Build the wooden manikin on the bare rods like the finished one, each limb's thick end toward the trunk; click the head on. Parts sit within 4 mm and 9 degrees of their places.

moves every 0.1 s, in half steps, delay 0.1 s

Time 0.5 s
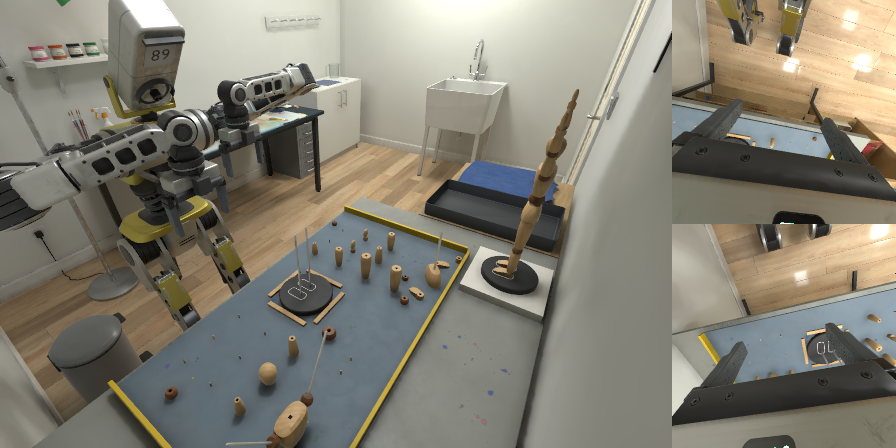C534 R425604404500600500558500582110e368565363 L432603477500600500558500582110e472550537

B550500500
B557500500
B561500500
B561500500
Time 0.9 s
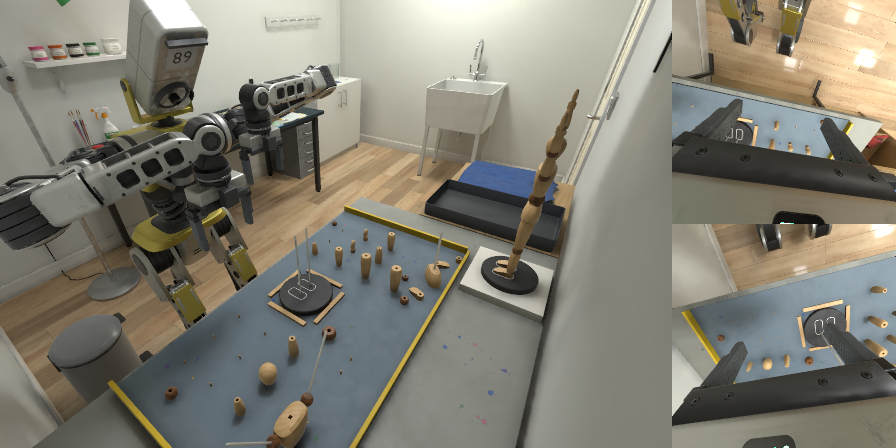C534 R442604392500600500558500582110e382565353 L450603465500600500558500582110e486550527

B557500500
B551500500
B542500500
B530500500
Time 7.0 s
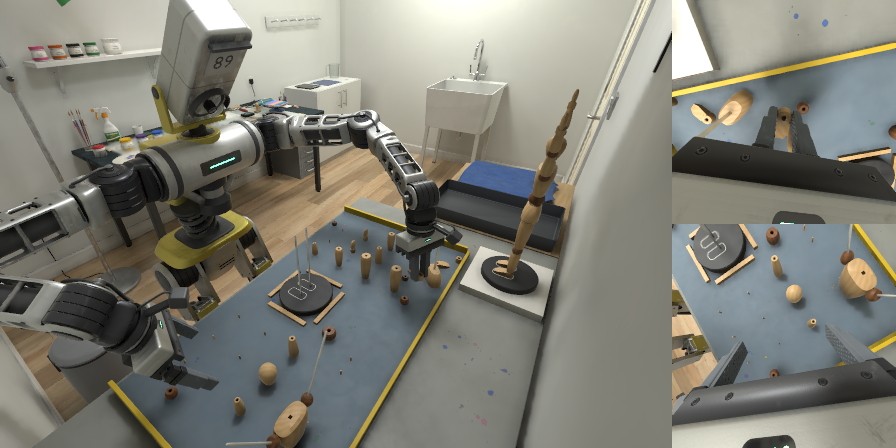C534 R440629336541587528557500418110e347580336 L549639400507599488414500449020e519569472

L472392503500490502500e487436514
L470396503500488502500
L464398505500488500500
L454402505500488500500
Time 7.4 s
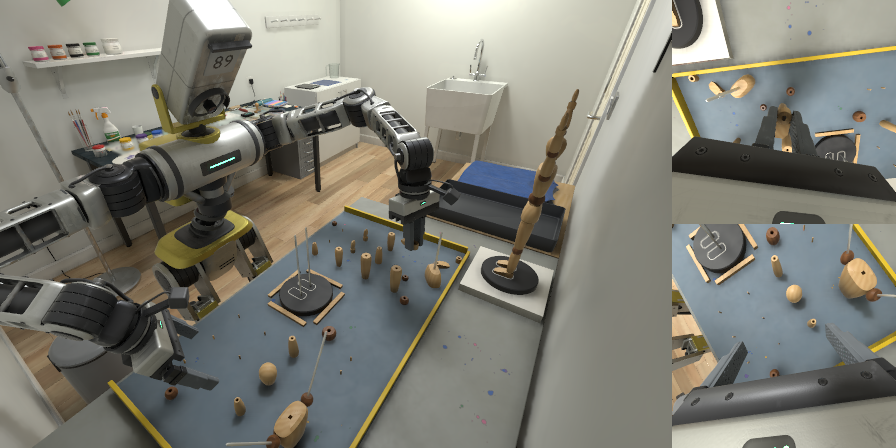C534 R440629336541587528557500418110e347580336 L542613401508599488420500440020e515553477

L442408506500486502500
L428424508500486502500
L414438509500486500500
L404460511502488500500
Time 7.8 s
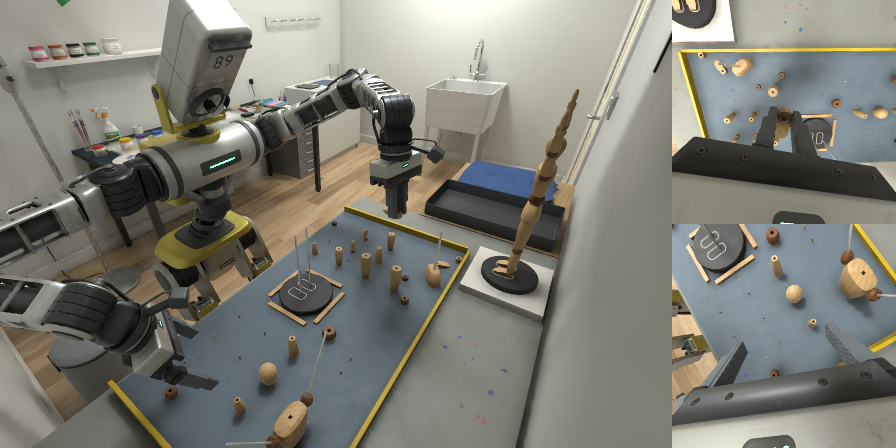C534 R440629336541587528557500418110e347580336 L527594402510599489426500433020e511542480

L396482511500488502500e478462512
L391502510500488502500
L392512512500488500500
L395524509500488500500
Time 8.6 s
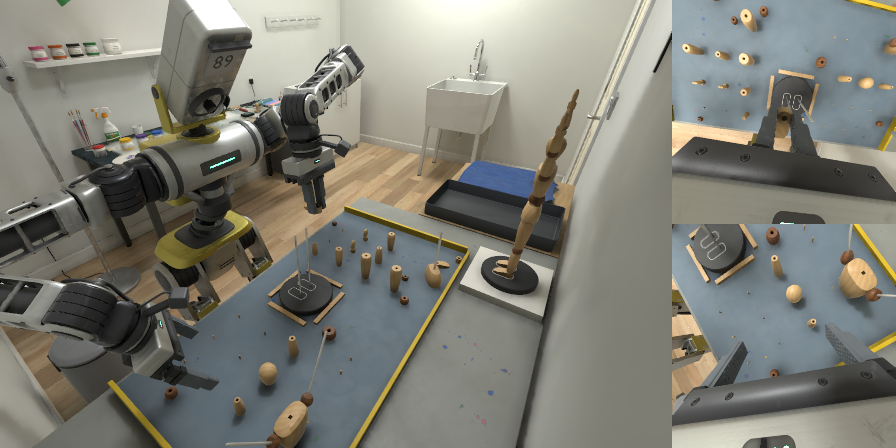C534 R440629336541587528557500418110e347580336 L483599408512599492440500420020e503532477

L466530504500496500500
L484516502
hold
hold
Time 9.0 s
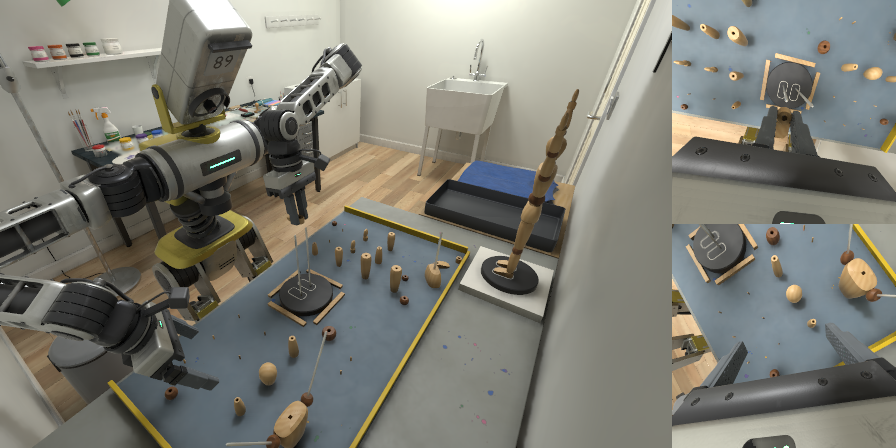C534 R440629336541587528557500418110e347580336 L477605408512599492442500419020e502532475

hold
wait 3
L503500497
L505500497500500502500
L507502496
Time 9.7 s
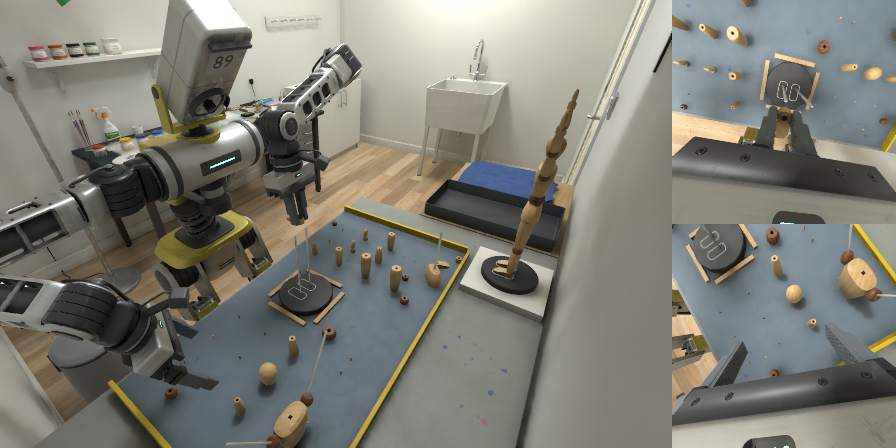C534 R440629336541587528557500418110e347580336 L477605408512599492442500419020e503532475

L509502494
L509502494500502502500
L509502494
L509502496
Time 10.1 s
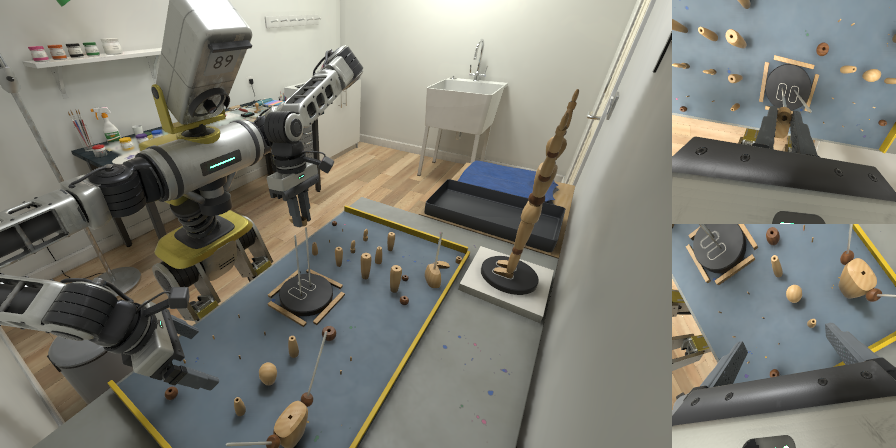C534 R440629336541587528557500418110e347580336 L479605407510599492441500419020e504534474

L507506496502500500500
L505508497
L501510498
L500510500e498498499
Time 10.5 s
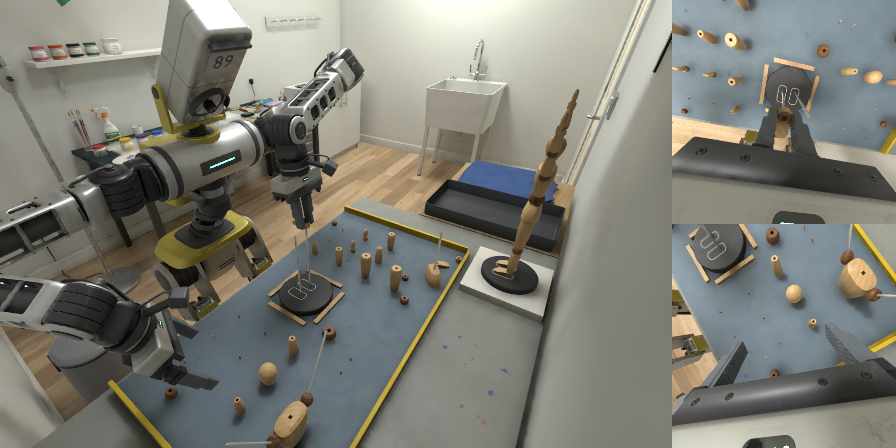C534 R440629336541587528557500418110e347580336 L481606406510599493441500419020e504535473

L500510500e498498499
L500510500e501500498
L500512500e503504497
L500508500e501502498
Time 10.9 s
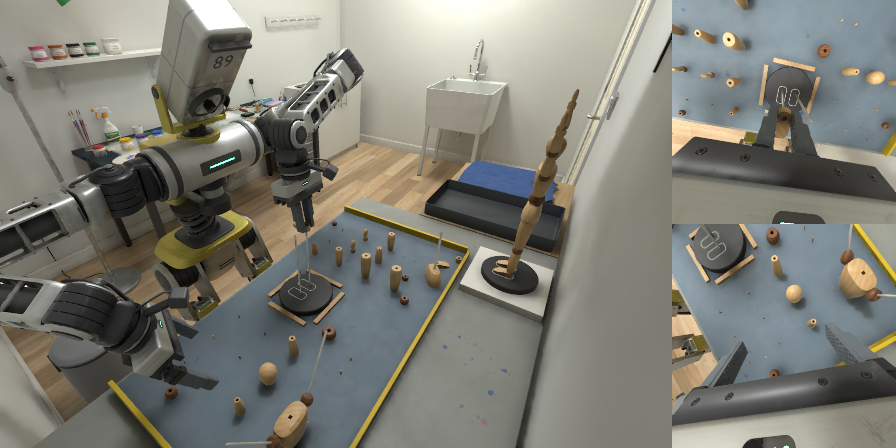C534 R440628336541587528557500418110e347580336 L481609406510599493441500419020e504535473

L500504500
hold
hold
hold
L500514500500500500509
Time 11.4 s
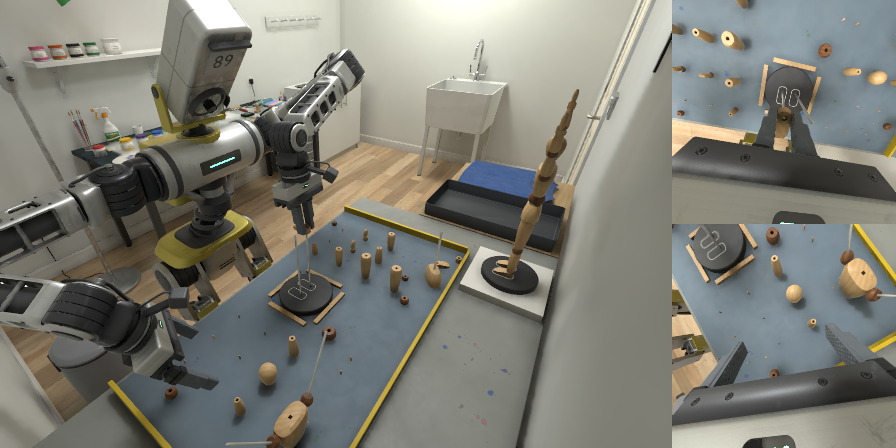C534 R440629336541587528557500418110e347580336 L481610406510599493441500419020e504535473

L500526500498500499500
L500520500494502491500
L500508500488502484500
L500502500484500477509
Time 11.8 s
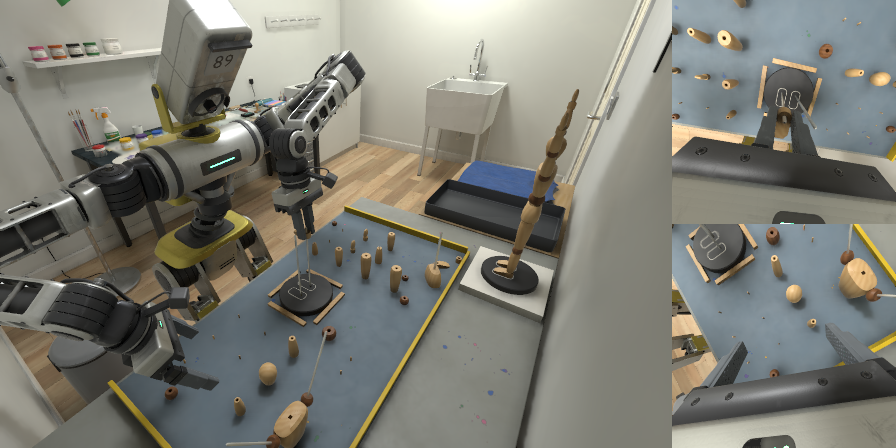C534 R440629336541587528557500418110e347580336 L481613406514598490440500420021e503534472

L502500500481498472500
L501498498478500470500
L502498500478500470500
L502498500479500472500e457468486
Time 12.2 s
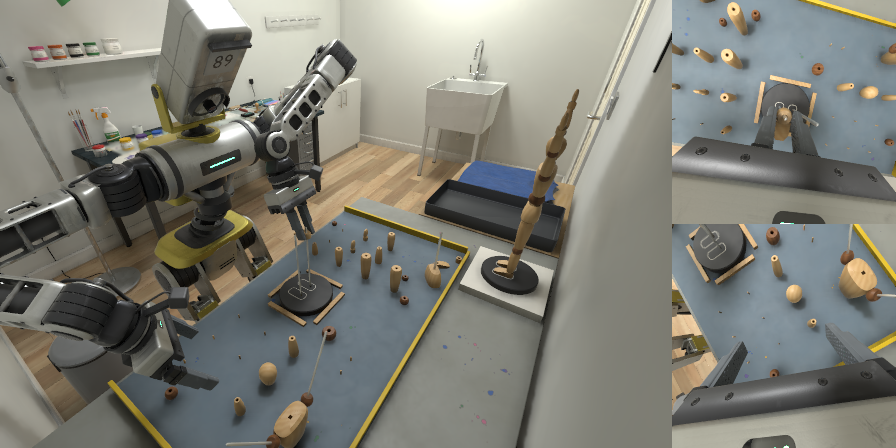C534 R440629336541587528557500418110e347580336 L481614406535590475441500419021e496527471

L500498500481500472500
L500498500481500474500
L500498500482500478500
L500498500487500483500
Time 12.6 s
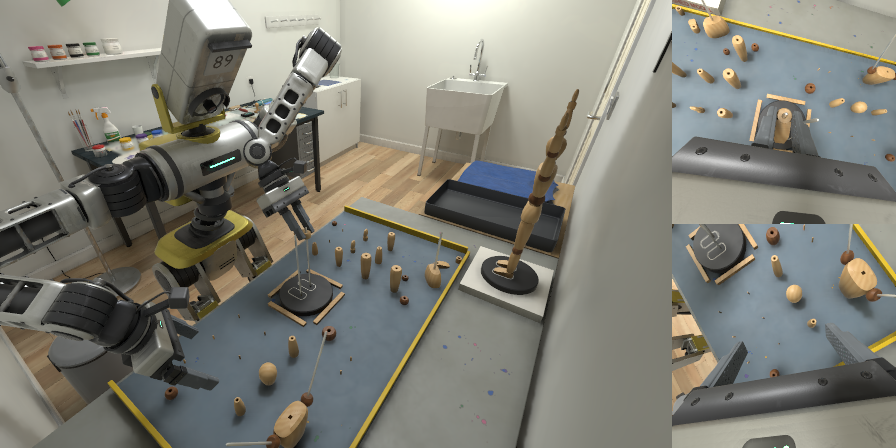C534 R440629336541587528557500418110e347580336 L481613406552576462441500420021e487522465

L500498500493500489500
L500498500497500495500
hold
L500500500503500505500
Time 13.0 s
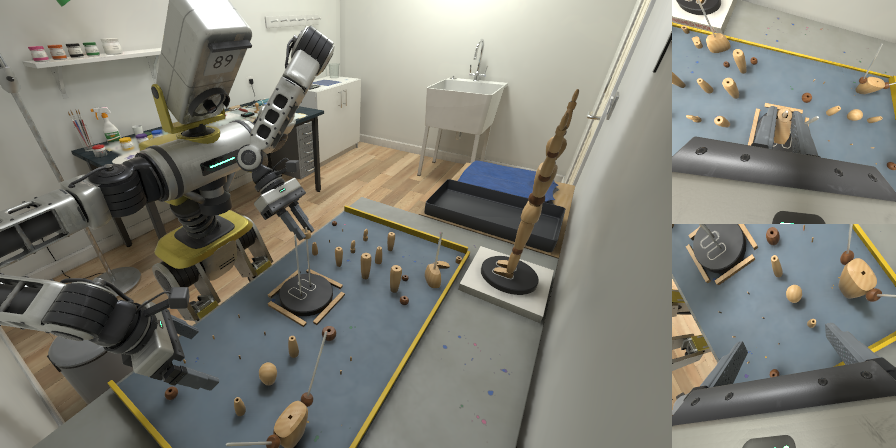C534 R440629336541587528557500418110e347580336 L481613406557570458441500420021e485522463

L500502500507500511500
L500502500506500509500
hold
hold
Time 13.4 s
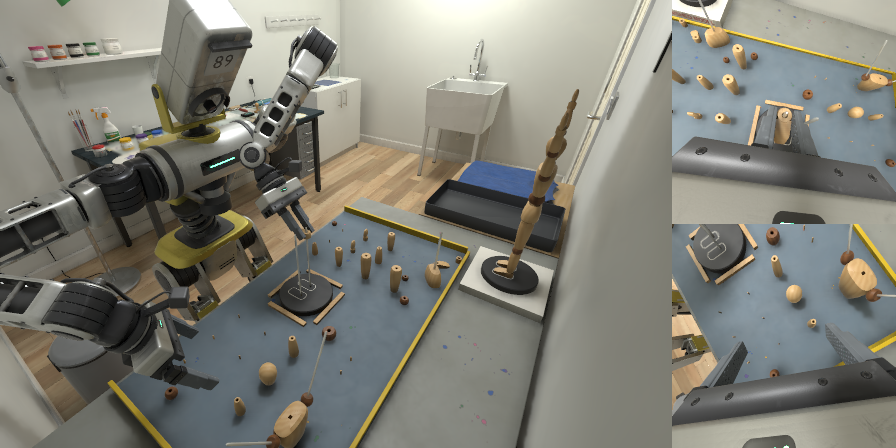C534 R440629336541587528557500418110e347580336 L481613406554574460441500420021e488522465

hold
L500518500500500500508e494504483
L500542500e496516466
L500566500e501534444
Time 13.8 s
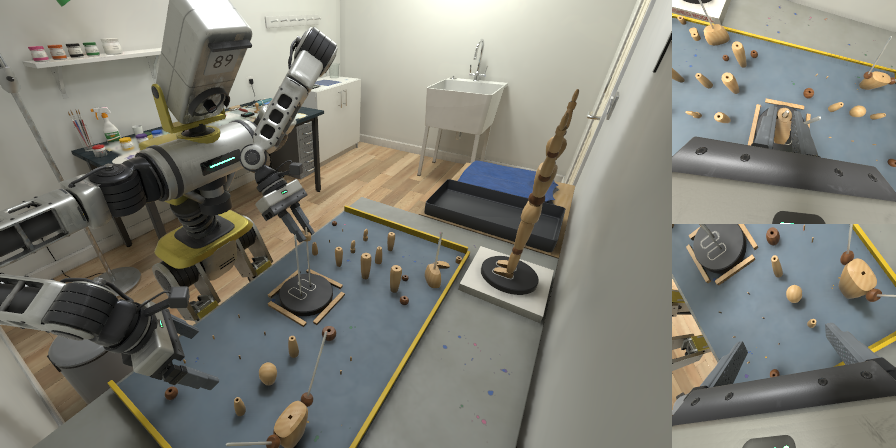C534 R440629336541587528557500418110e347580336 L481617405554575461440500420021e487524462

L500584500e505550431
L500594500e511566427
L500596500e534594436
L500594500e554616454
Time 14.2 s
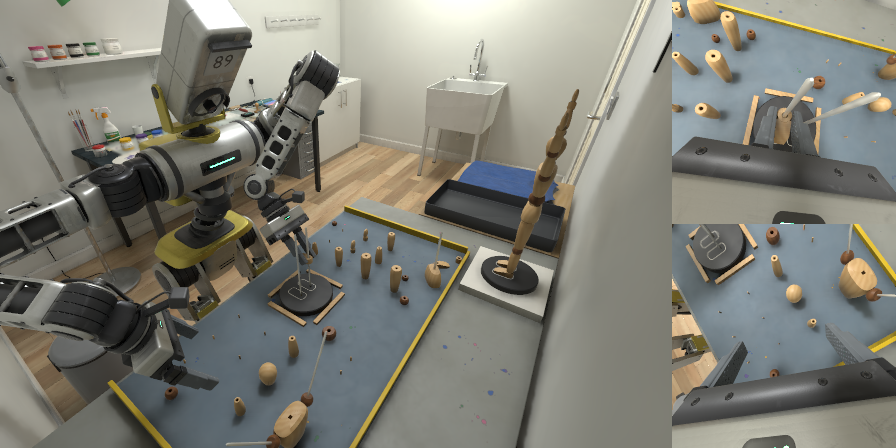C534 R440629336541587528557500418110e347580336 L481637405554575461440500420021e491539447

L500588500e557624471
L500566500e545602489
L499542502e529570499
L499522502e513536501
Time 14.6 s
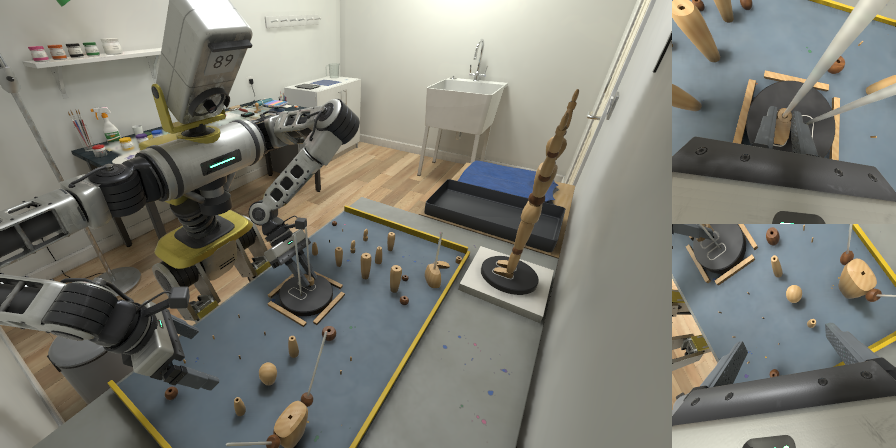C534 R440629336541587528557500418110e347580336 L481652405554575460440500420021e501561443

Le504512501
hold
hold
L500500500500500500510
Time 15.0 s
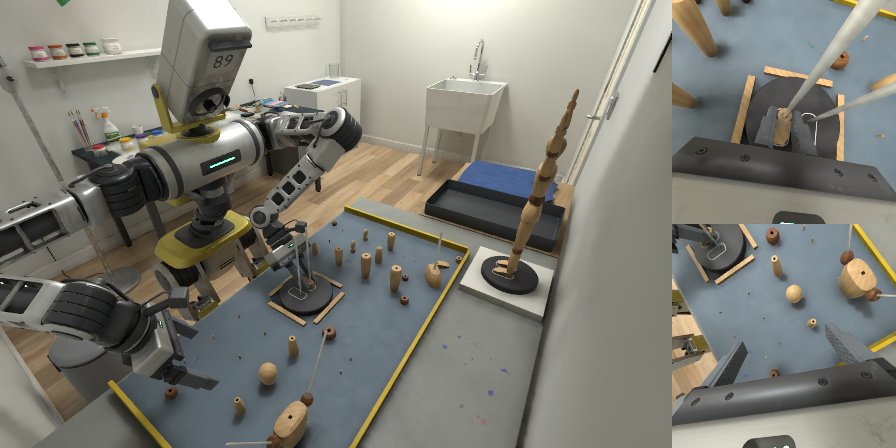C534 R440629336541587528557500418110e347580336 L481653406554575460440500420021e501562443

L500500500500500500508
hold
hold
hold
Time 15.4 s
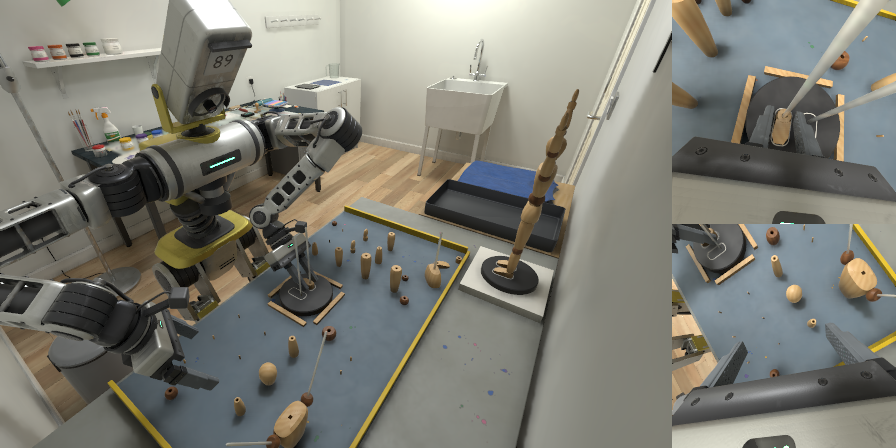C534 R440629336541587528557500418110e347580336 L481653406554575460440500420029e501562443

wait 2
L491486506
L481472513500502500500
L472462519506516499500
L468462520513532495500
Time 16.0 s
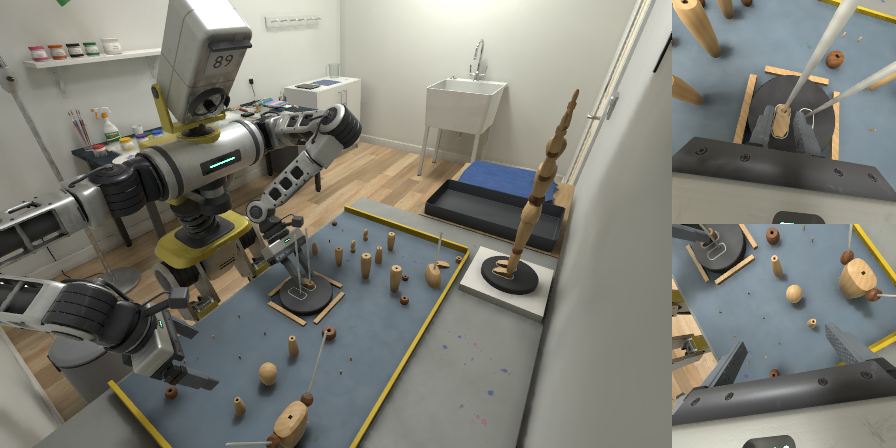C534 R440629336541587528557500418110e347580336 L477648408552575459436502423029e501558444

L473468515517544494500e490446517
L478478510521552495500e492444525
L481484507521556493500e495450530
L483486506521556493500e496454532
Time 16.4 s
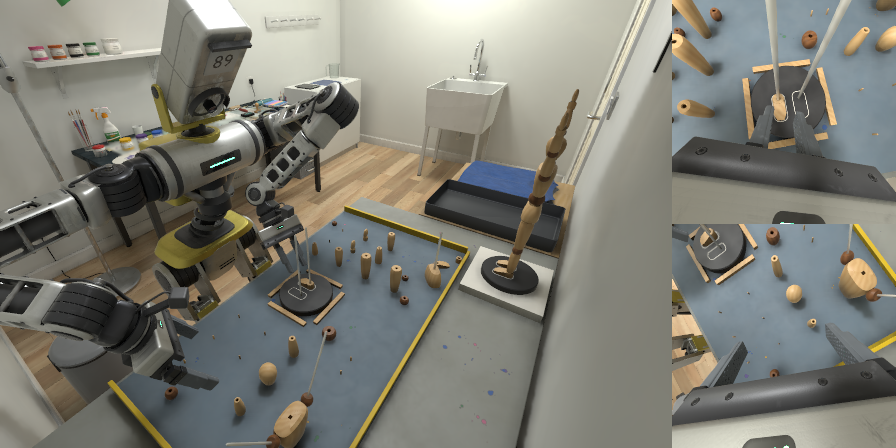C534 R440629336541587528557500418110e347580336 L472642411539579453413515453029e499547449

L485488508521554495500e495452536
L487490507521554495500e490450535
L490490509521556493500e484450535
L494490510523556492500e480448534
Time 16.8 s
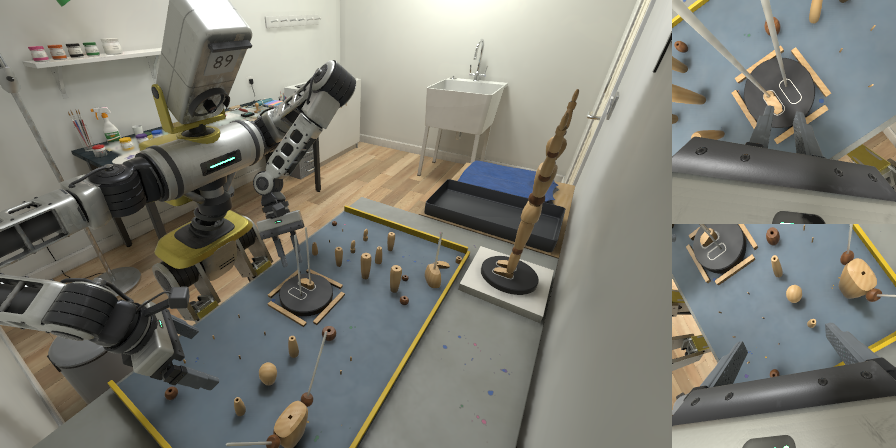C534 R440629336541587528557500418110e347580336 L469640412523585453403524496029e497536457

L501490512523556492500e472446536
L512492516521556495500e461444532
L523494519521556495500e447442526
L532494521521552493500e437448513
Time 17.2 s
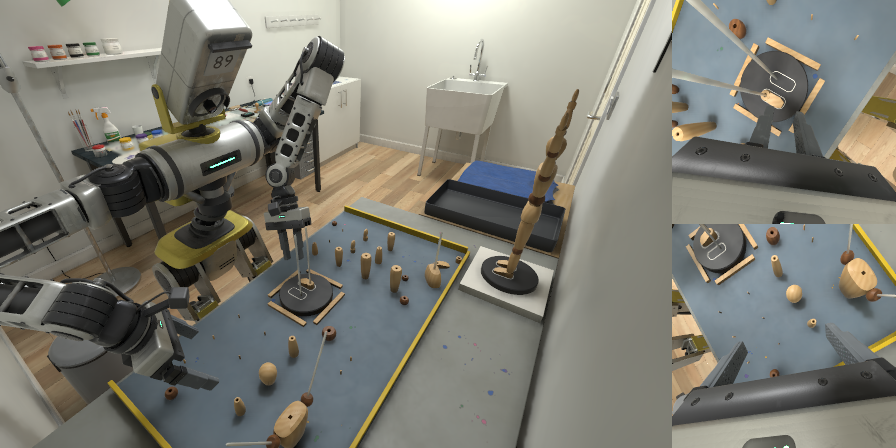C534 R440629336541587528557500418110e347580336 L472638416509592461412526540029e488524463

L535494518515540494500e476474520
L536496512510528498500e535506541
L534500514508522498500e562524551
L534500514508520498500e556526550
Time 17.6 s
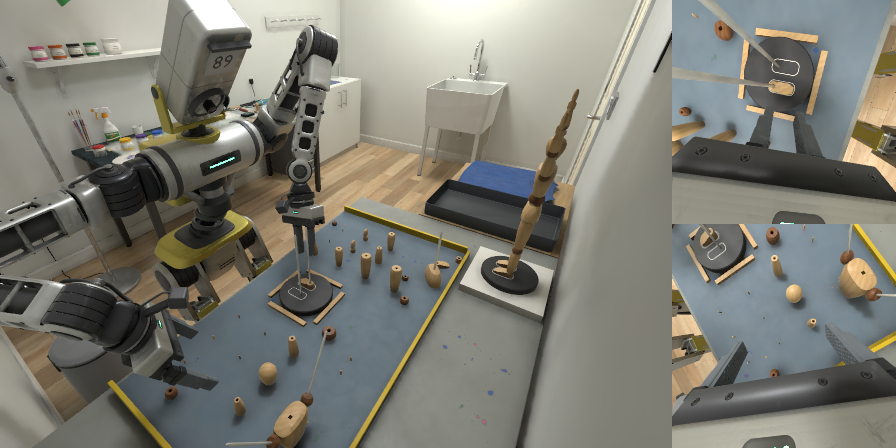C534 R440629336541587528557500418110e347580336 L480637419503594467425524562029e491523471

L534498514509520496500e549526548
L554500520509524496500e560540566
L576502524512528497500e574562591
L590502529512530497500e573582602
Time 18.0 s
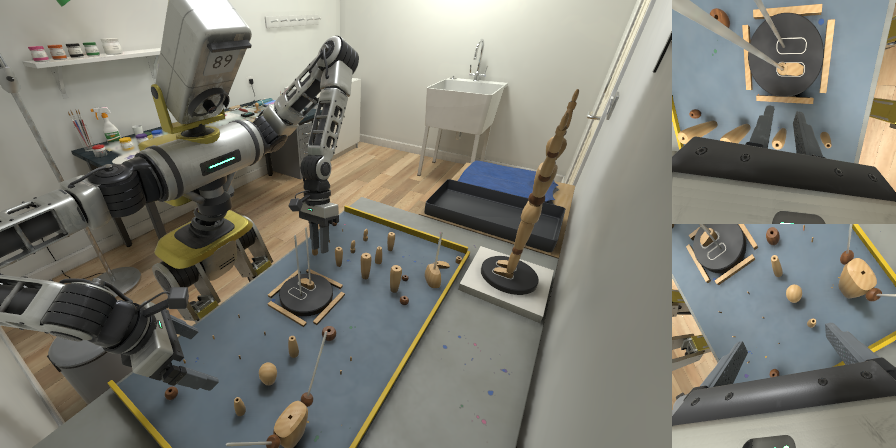C534 R440629336541587528557500418110e347580336 L492637423501597474437521575029e505533486

L595502532511532495500e559588595
L599502533511532495500e543584580
L603502534513532495500e530578563
L603500534513532495500e521572544
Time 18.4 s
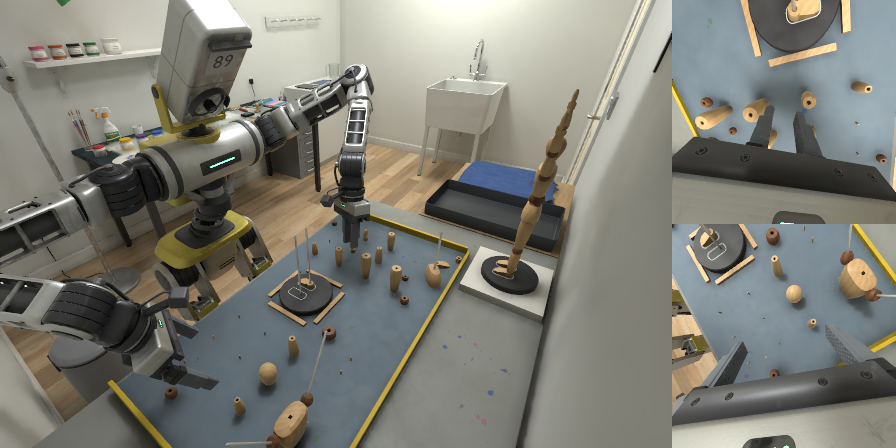C534 R440628336541587528557500418110e347580336 L513637430498598483457515589029e515551505

L603500532513532495500e515564529
L602502530511532495500e511546512
L602504528511530495500
L602508522511528495500
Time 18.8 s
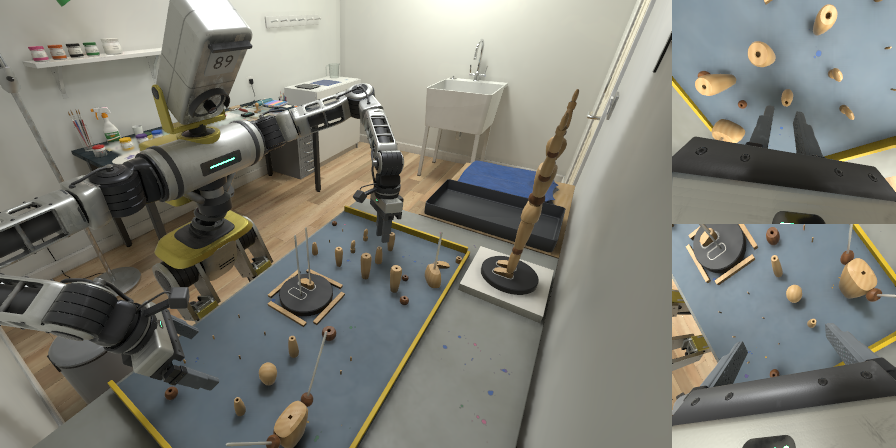C534 R440628336541587528557500418110e347580336 L536638437497600492479507597029e518562508

L604514511511526495500
L602522497509522496500
L599530484505518497500
L590536473503512497500
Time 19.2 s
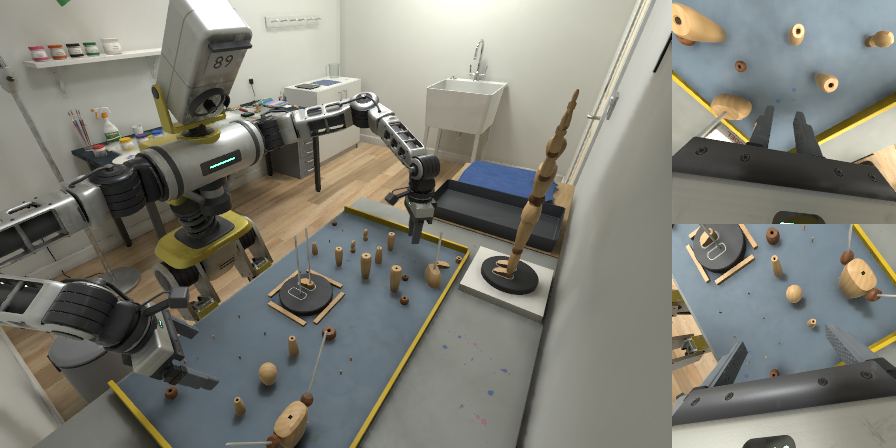C534 R440629336541587528557500418110e347580336 L558642437498600499496501600029e521568496

L578538464503506497500
L559534465501504498500
L538524472
L523514484
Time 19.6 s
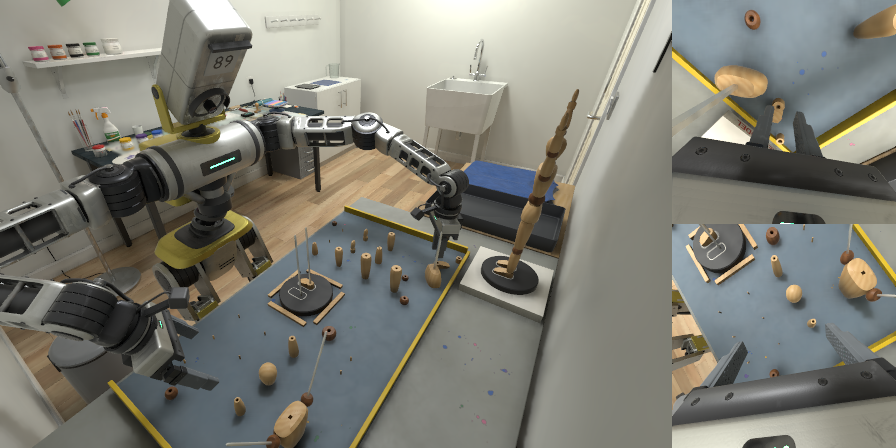C534 R440629336541587528557500418110e347580336 L571649431498600500499500600029e521577479

hold
hold
L500498498500500498500
hold
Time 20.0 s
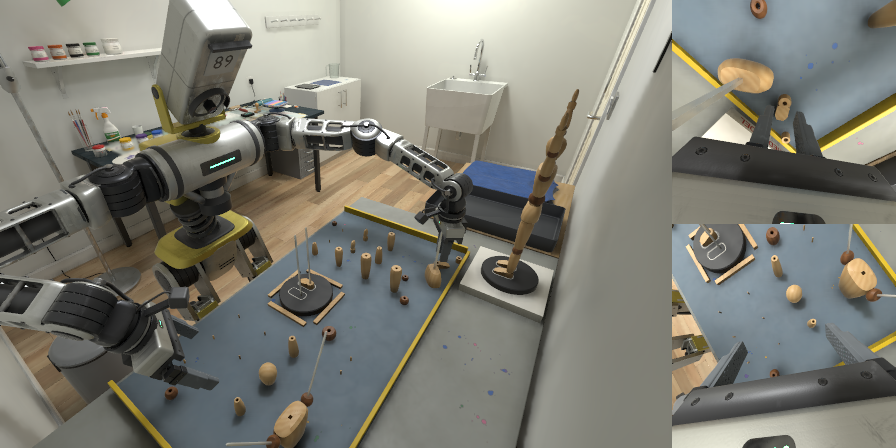C534 R440629336541587528557500418110e347580336 L572650430499600500499500600029e520578477

hold
hold
L501520498
L501538498500498500500
L500544500
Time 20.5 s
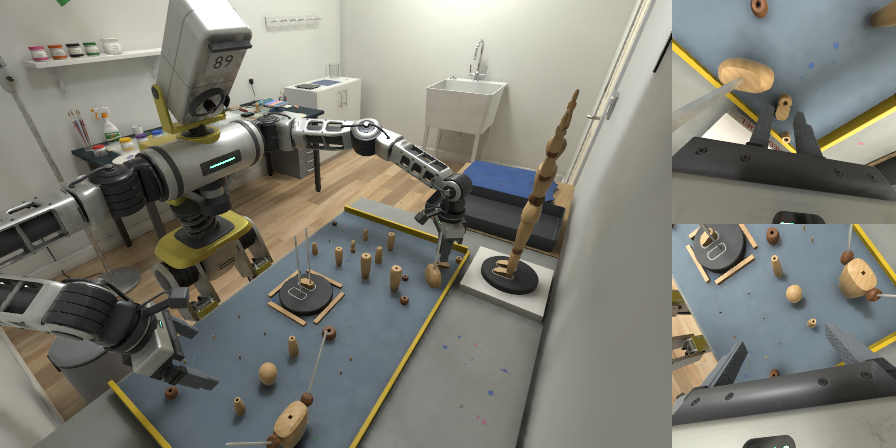C534 R440629336541587528557500418110e347580336 L573653430500600500499500600029e520581476

L500536500
L500520500
L500506500
hold
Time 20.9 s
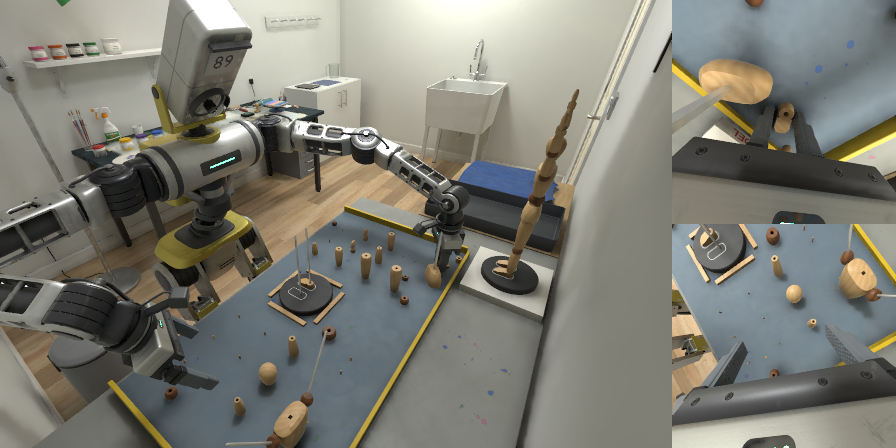C534 R440629336541587528557500418110e347580336 L573659430500600500498500600029e520584475

hold
hold
L500500500500500500472
hold
hold
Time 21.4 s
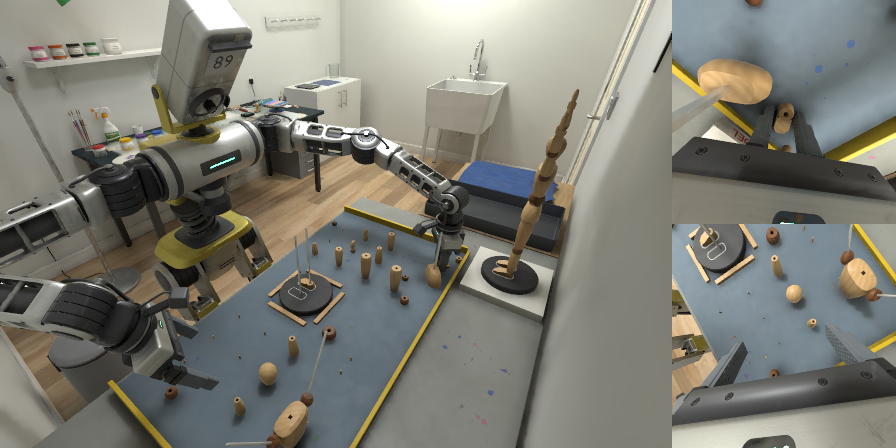C534 R440629336541587528557500418110e347580336 L573659430500600500498500600020e520584475

hold
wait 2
L498480500500498500500
L495464503500496500500
L473466517500484500500
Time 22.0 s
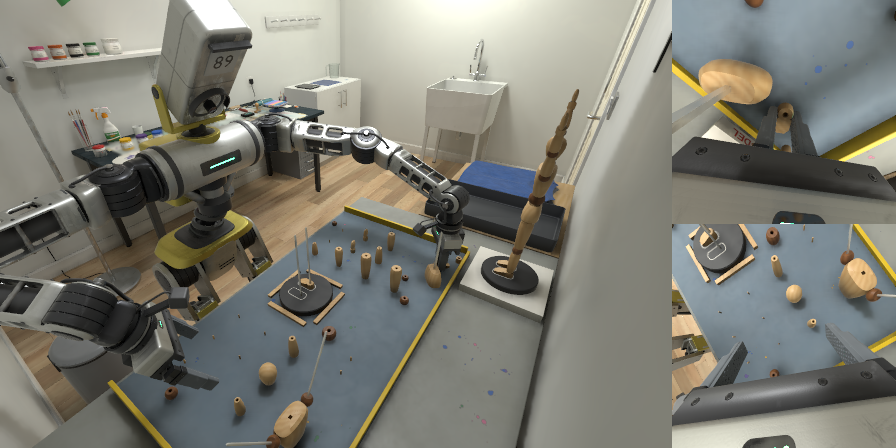C534 R440629336541587528557500418110e347580336 L572656430500600500497500600020e520581477

L450480531500470500500e510450574
L431482529500460500500e502444576
L415476513500452502500e496450561
L404468497500446502500e495468553
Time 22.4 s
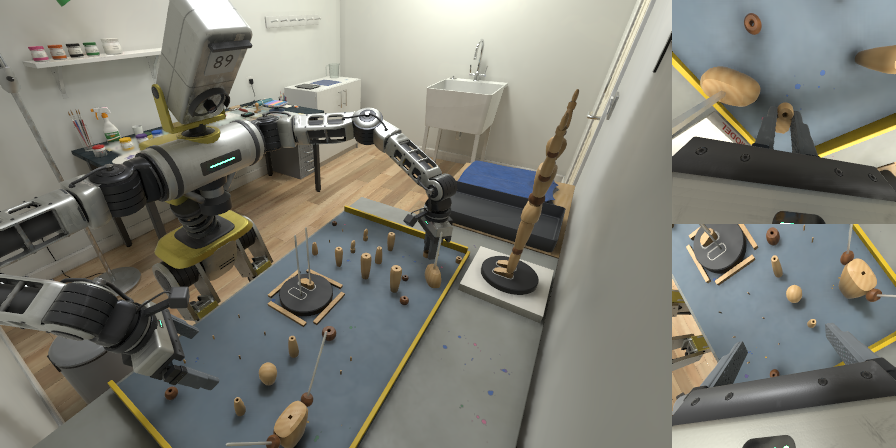C534 R440629336541587528557500418110e347580336 L561651435501600500473500596020e521570492

L404462489500446502500
L403460483500446502500
L401458475500446500500
L403456473500444500500
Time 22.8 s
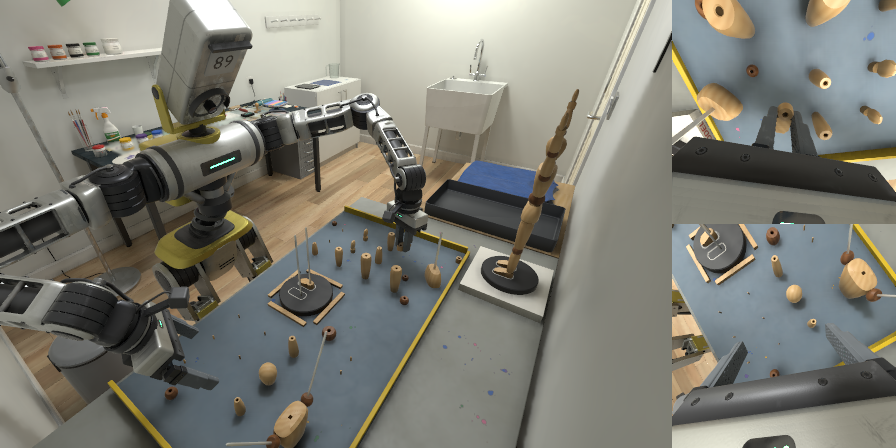C534 R440629336541587528557500418110e347580336 L539643433500600500437500578020e520562498

L403454473500444502500
L403456473500446502500
L402456471500446502500e487456474
L404456470500444500500e484452469
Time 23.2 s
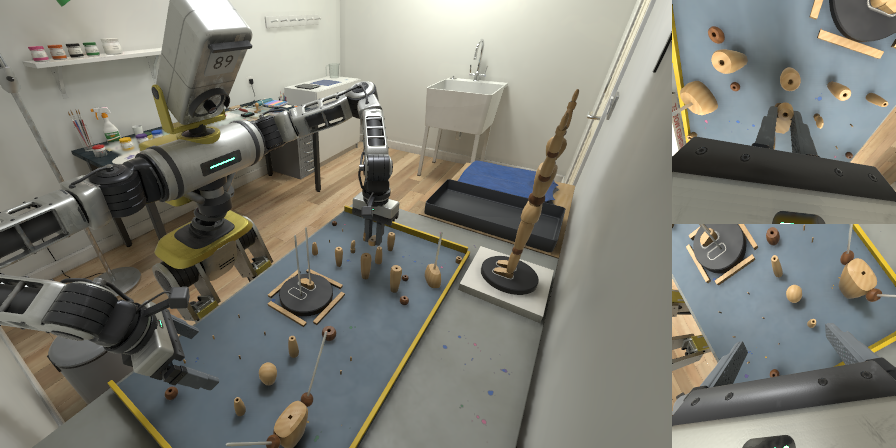C534 R440629336541587528557500418110e347580336 L518633427500600500411500546020e517554494

L404456472500444500500e481452466
L403456473500444502500e476452463
L403454473499444502500
L404456472500446500500
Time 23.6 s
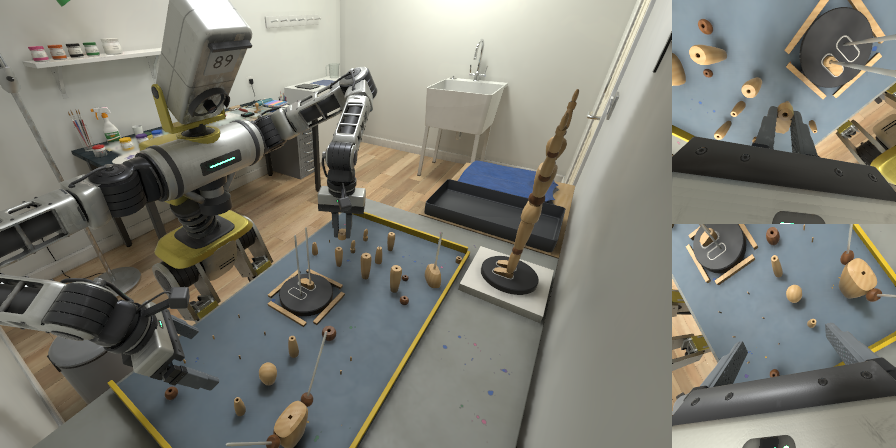C534 R440629336541587528557500418110e347580336 L496623421500600500400500505020e512543486

L406456472500446500500
L412456470500444502500
L420458468499444502500
L432462467498446500500
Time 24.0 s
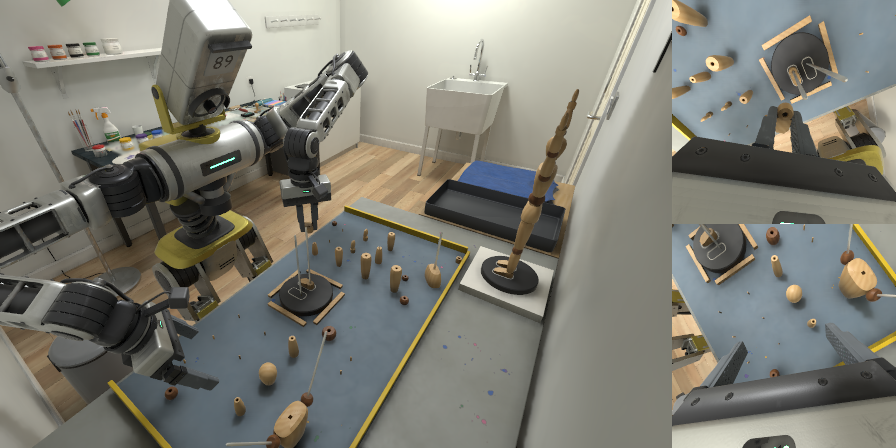C534 R440629336541587528557500418110e347580336 L476613415500600500406500465020e503533475

L446466464500446500500e451460461
L468472461500446502500e456470465
L492480461500450502500
L512488464500460500500
